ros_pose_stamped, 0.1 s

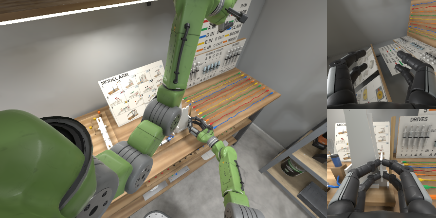R 624 140 92, 46 89 -2, 89 -46 0, 0, tips 19 -8 145, 18 7 146, -18 8 146, -18 -7 146. L 704 104 636, 93 -26 -25, -16 30 -94, 70, tips 19 43 145, 18 -43 145, -18 -43 145, -18 43 146. Base. Head 29 49. Camera 103 38 776, 58 32 -75, 48 -88 0
right_pose: {position: {x: 0.6235, y: 0.1395, z: 0.0923}, orientation: {x: -0.611, y: -0.374, z: -0.597, w: 0.362}}
right_gripper: {position: 0.0000}
right_thumb: {thumb_x: 0.0186, thumb_y: -0.0077, thumb_z: 0.1454}
right_index: {index_x: 0.0184, index_y: 0.0070, index_z: 0.1457}
right_middle: {middle_x: -0.0184, middle_y: 0.0077, middle_z: 0.1458}
right_ring: {ring_x: -0.0184, ring_y: -0.0070, ring_z: 0.1457}
left_pose: {position: {x: 0.7044, y: 0.1042, z: 0.6359}, orientation: {x: -0.396, y: 0.683, z: -0.438, w: 0.430}}
left_gripper: {position: 0.0697}
left_thumb: {thumb_x: 0.0187, thumb_y: 0.0426, thumb_z: 0.1451}
left_index: {index_x: 0.0184, index_y: -0.0431, index_z: 0.1452}
left_middle: {middle_x: -0.0184, middle_y: -0.0429, middle_z: 0.1454}
left_ring: {ring_x: -0.0184, ring_y: 0.0430, ring_z: 0.1455}
base: {forward: 0.0000, left: 0.0000, turn_left: 0.000}
head: {pan: 0.501, tilt: 0.848}

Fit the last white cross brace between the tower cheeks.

right_pose: {position: {x: 0.6264, y: 0.1441, z: 0.0912}, orientation: {x: -0.611, y: -0.374, z: -0.596, w: 0.362}}
right_thumb: {thumb_x: 0.0185, thumb_y: 0.0251, thumb_z: 0.1226}
right_index: {index_x: 0.0184, index_y: -0.0354, index_z: 0.1107}
right_middle: {middle_x: -0.0184, middle_y: -0.0368, middle_z: 0.1102}
right_ring: {ring_x: -0.0184, ring_y: 0.0368, ring_z: 0.1088}
left_pose: {position: {x: 0.7045, y: 0.1043, z: 0.6358}, orientation: {x: -0.396, y: 0.683, z: -0.438, w: 0.430}}
left_gripper: {position: 0.0695}
left_thumb: {thumb_x: 0.0180, thumb_y: 0.0431, thumb_z: 0.1455}
left_index: {index_x: 0.0184, index_y: -0.0436, index_z: 0.1455}
left_middle: {middle_x: -0.0184, middle_y: -0.0432, middle_z: 0.1449}
left_ring: {ring_x: -0.0184, ring_y: 0.0428, ring_z: 0.1455}
head: {pan: 0.503, tilt: 0.848}
